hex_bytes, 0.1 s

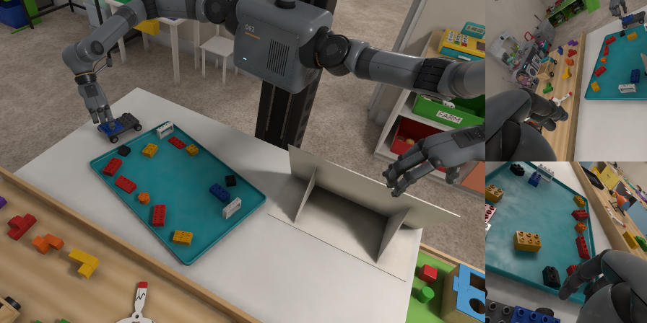R -404 767 881, 3 100 1, 48 0 -88, 33, tips 17 12 124, 26 79 125, 6 44 75, -13 40 67. L 371 445 405, 0 100 0, 100 0 4, 96, tips 17 13 122, 29 -106 123, 6 -107 125, -18 -107 121. Base. Camera 1607, 6 72 69, 100 -8 0

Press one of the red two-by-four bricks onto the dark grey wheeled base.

7EF8787F67E57E18E0B4B8008747F37F17A67F4800800800800800800800800800800800800000800800800800800800800800800800800800800800800
